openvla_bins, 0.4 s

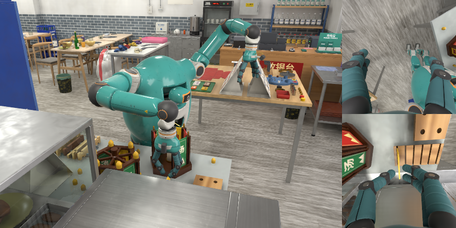R -14 206 968, -1 92 40, 96 12 -26, 15, tips 0 -17 146, 12 15 147, -12 15 146. L 414 -198 1455, 0 92 39, -76 25 -59, 126, tips 0 75 145, 12 -74 147, -12 -74 147. Base. Camera 756, 0 -92 -39

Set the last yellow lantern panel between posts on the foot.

127 131 129 128 128 128 30 128 128 128 128 128 128 128 128 128 128 128 128 128 128 128 255 128 128 128 128 128 128 128 128 128 128 128 128
